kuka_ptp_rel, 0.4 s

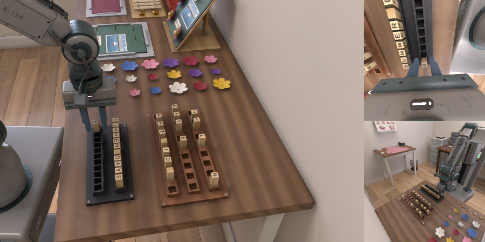R joints 1 -11 22 141 5 49 -83, 297 105 42, 0 0 -100, -98 -19 0, 28. Torso joints 316. Camera 495 -490 611, 1 73 -68, 100 1 3

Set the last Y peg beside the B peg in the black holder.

PTP_REL {A1 0.42, A2 0.22, A3 -1.42, A4 -7.15, A5 -0.86, A6 7.02, A7 -0.81}
